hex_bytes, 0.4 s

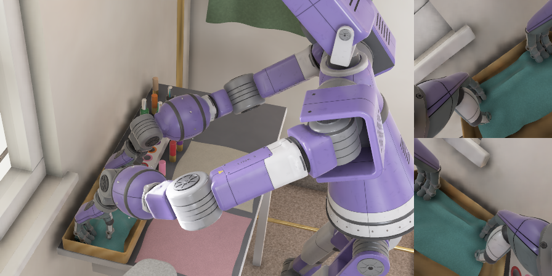R -178 1256 1308, 19 98 -5, -95 20 25, 29, tips 15 25 124, 21 69 125, 4 69 125, -12 70 122. L -224 1256 1135, 19 98 -6, 95 -20 -25, 29, tips 15 -25 124, 21 -69 125, 4 -69 125, -12 -70 122. Base. Camera 1281, 3 63 78, 100 -4 0

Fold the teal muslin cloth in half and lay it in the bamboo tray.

7FB73B82F800800800B1B80080080080080080D8008008008008008007FF8C78297F480F803B1C80080080080D7F980C800800800800800800800800800
